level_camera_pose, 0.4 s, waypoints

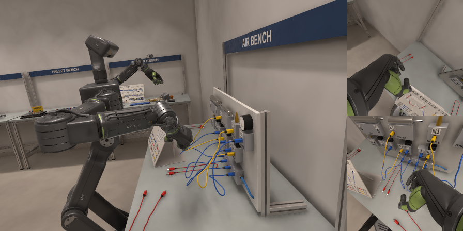R -26 316 777, -37 71 59, 93 30 22, 19, tips 17 24 106, 17 71 108, 6 44 74, -10 40 66, -21 39 60. L -114 143 1548, 42 72 -56, -48 -35 -80, 14, tips 17 -27 106, 17 -67 108, 7 -44 74, -10 -41 65, -21 -39 60. Base. Camera 554, -3 25 97, 99 11 0
R494579444463571559593530522019t500500500i500500500m500500500r500500500l500500500 L472536637542572444452465420014t500500500i500500500m500500500r500500500l500500500 B500500500

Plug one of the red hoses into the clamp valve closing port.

R477606462447576537577525559019 L472536637541572444452465420014r500500499l501500500
